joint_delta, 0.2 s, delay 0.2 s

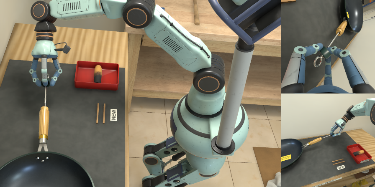R joints 7 38 64 45 87 -57, 569 109 153, -13 72 -68, 80 48 36, 16, tips 0 -25 146, 1 1 143, -20 12 146. Torso joints 248. Base. Camera 312 1032 1102, -7 -70 -72, -99 -4 13

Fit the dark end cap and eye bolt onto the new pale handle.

R457467540472444531485t500511496i497499499m510487494 B500500500
